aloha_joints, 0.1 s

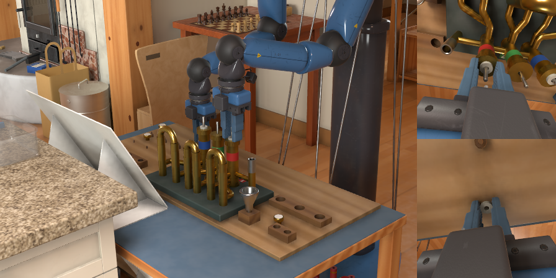R joints 1 -9 92 0 -83 0, 373 -221 24, 0 0 -100, -1 -100 0, 19. L joints -12 20 84 0 -104 13, 547 114 178, 0 0 -100, 1 -100 0, 26. Torso joints 750. Base. Camera 1667 1336 829, -60 -71 -37, -75 66 -3
[-0.215, 0.357, 1.468, 0.000, -1.823, 0.224, 0.28, 0.015, -0.153, 1.610, -0.003, -1.457, -0.007, 0.20, 0.750, 0.000, 0.000, 0.000]

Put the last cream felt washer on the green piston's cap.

[-0.215, 0.358, 1.475, 0.000, -1.831, 0.224, 0.28, 0.016, -0.153, 1.610, -0.003, -1.457, -0.008, 0.14, 0.750, 0.000, 0.000, 0.000]
